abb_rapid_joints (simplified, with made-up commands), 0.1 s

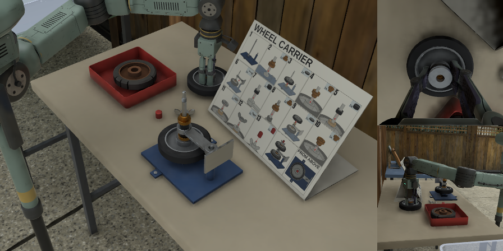R joints -3 98 88 77 83 94 6, 715 -350 41, 0 0 -100, -99 -17 0, 42. Torso joints 566. Base. Camera -391 -926 915, 65 38 -66, 51 -86 0
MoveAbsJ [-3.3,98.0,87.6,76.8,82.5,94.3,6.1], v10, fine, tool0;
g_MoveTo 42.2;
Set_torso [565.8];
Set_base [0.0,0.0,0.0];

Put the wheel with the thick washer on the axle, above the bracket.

MoveAbsJ [-3.3,98.7,87.1,76.6,82.1,94.9,6.1], v30, fine, tool0;
g_MoveTo 32.8;
Set_base [-0.1,0.1,0.0];
